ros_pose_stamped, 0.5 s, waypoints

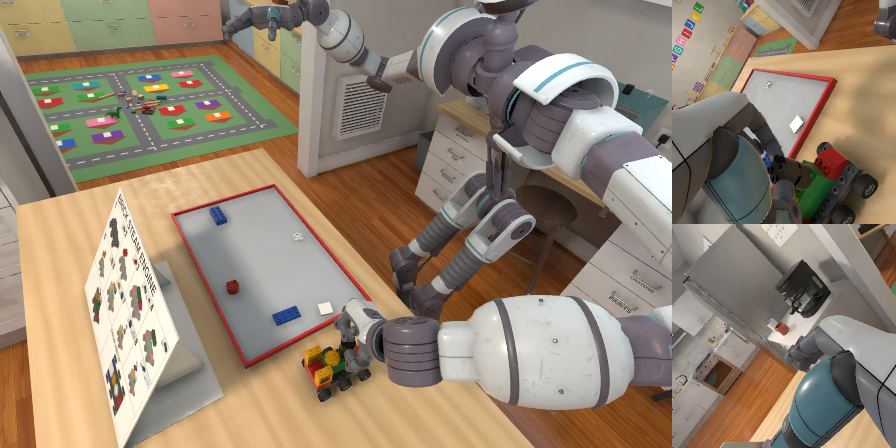R 628 -411 457, 53 81 -25, 82 -57 -9, 119, tips 21 -14 152, 30 130 154, 6 130 155. L 571 408 100, 33 -9 -94, 13 99 -5, 13, tips 24 -34 133, 26 -79 135, 9 -55 78. Base. Camera 766 741 783, -29 -68 -67, -95 30 10
right_pose: {position: {x: 0.6283, y: -0.4112, z: 0.4570}, orientation: {x: -0.711, y: -0.344, z: -0.527, w: 0.315}}
right_gripper: {position: 0.1190}
right_thumb: {thumb_x: 0.0213, thumb_y: -0.0136, thumb_z: 0.1519}
right_index: {index_x: 0.0299, index_y: 0.1296, index_z: 0.1536}
right_middle: {middle_x: 0.0058, middle_y: 0.1303, middle_z: 0.1545}
left_pose: {position: {x: 0.5711, y: 0.4082, z: 0.0998}, orientation: {x: 0.058, y: 0.983, z: -0.037, w: 0.168}}
left_gripper: {position: 0.0127}
left_thumb: {thumb_x: 0.0245, thumb_y: -0.0343, thumb_z: 0.1330}
left_index: {index_x: 0.0260, index_y: -0.0795, index_z: 0.1350}
left_middle: {middle_x: 0.0089, middle_y: -0.0554, middle_z: 0.0782}
base: {forward: 0.0000, left: 0.0000, turn_left: 0.000}

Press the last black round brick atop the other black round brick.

right_pose: {position: {x: 0.6285, y: -0.4112, z: 0.4568}, orientation: {x: -0.711, y: -0.344, z: -0.527, w: 0.315}}
right_thumb: {thumb_x: 0.0212, thumb_y: -0.0135, thumb_z: 0.1519}
left_pose: {position: {x: 0.5710, y: 0.4083, z: 0.0916}, orientation: {x: 0.058, y: 0.983, z: -0.037, w: 0.168}}
left_gripper: {position: 0.0000}
left_thumb: {thumb_x: 0.0262, thumb_y: -0.0493, thumb_z: 0.1266}
left_index: {index_x: 0.0294, index_y: -0.0625, index_z: 0.1277}
left_middle: {middle_x: 0.0089, middle_y: -0.0554, middle_z: 0.0781}
base: {forward: -0.0001, left: 0.0000, turn_left: 0.000}
